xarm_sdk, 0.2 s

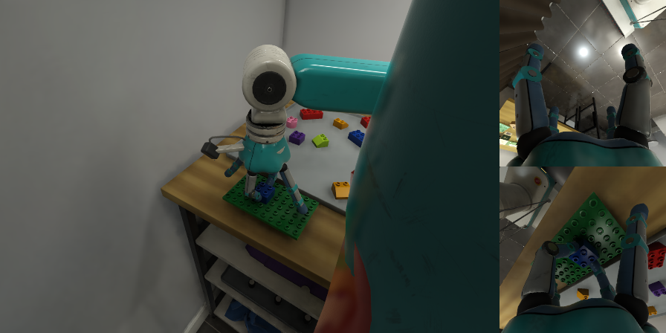R 271 -358 44, 0 -1 -100, -5 -100 1, 25, tips 0 -16 122, 82 0 119, 0 22 122, -82 0 119. L 99 518 185, 0 0 -100, 0 -100 0, 126, tips 0 73 123, 73 0 123, 0 -73 123, -73 0 123. Base. Head -58 40. Camera 120 -72 373, 41 -65 -64, -85 -53 0
right.set_servo_cartesian([270.6, -357.7, 44.2, 179.3, -0.3, -2.6])
right.set_gripper_position(169)
right.move_thumb(0.0, -16.3, 122.2)
right.move_index(82.4, 0.0, 119.2)
right.move_middle(0.0, 22.2, 122.1)
right.move_ring(-82.5, 0.0, 119.2)
left.set_servo_cartesian([98.8, 517.7, 185.4, -179.9, 0.0, 0.0])
left.set_gripper_position(850)
left.move_thumb(0.0, 72.7, 123.1)
left.move_index(72.8, 0.0, 123.1)
left.move_middle(0.0, -72.8, 123.1)
left.move_ring(-72.8, 0.0, 123.1)
base.move(0.0, 0.0, 0.0)
head.move(-57.9, 40.0)

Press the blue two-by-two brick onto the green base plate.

right.set_servo_cartesian([270.7, -357.7, 43.2, 179.3, -0.4, -2.6])
right.set_gripper_position(66)
right.move_thumb(0.0, 6.6, 108.2)
right.move_index(84.2, 0.0, 117.9)
right.move_middle(0.0, -11.3, 101.6)
right.move_ring(-84.2, 0.0, 117.9)
left.set_servo_cartesian([98.9, 517.8, 185.4, -179.9, 0.0, 0.0])
base.move(0.2, 0.0, 0.0)
